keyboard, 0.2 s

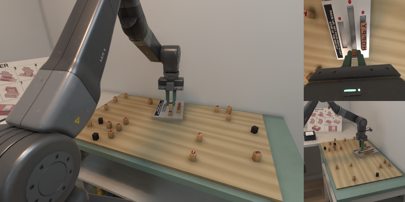R 76 340 736, 0 100 0, 98 0 -21, 17. Camera 423, -2 41 91, 100 4 0

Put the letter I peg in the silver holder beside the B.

> f9 x17
